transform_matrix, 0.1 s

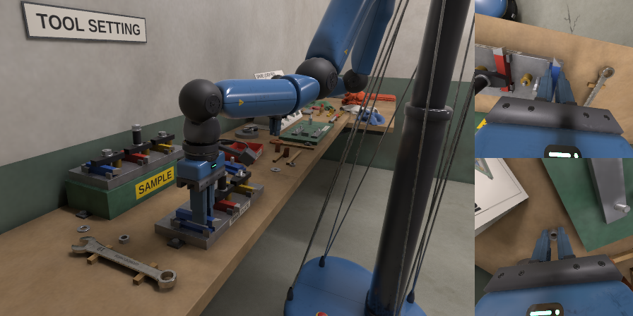R 445 -206 14, 0 0 -100, -94 34 0, 18. L 281 673 65, 0 0 -100, 0 100 0, 13. Base. Camera -14 1130 375, 41 -85 -33, -90 -44 3
right matrix: -0.340 -0.941 -0.003 0.445 -0.941 0.340 0.000 -0.206 0.001 0.003 -1.000 0.014; gripper: 0.018
left matrix: -1.000 0.002 -0.004 0.281 0.002 1.000 -0.001 0.673 0.004 -0.001 -1.000 0.065; gripper: 0.013
base: 0.000 0.000 0.000

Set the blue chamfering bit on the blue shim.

right matrix: -0.340 -0.941 -0.004 0.445 -0.941 0.340 0.000 -0.207 0.002 0.003 -1.000 0.016; gripper: 0.010
left matrix: -1.000 0.002 -0.003 0.281 0.002 1.000 -0.001 0.672 0.003 -0.001 -1.000 0.066; gripper: 0.007
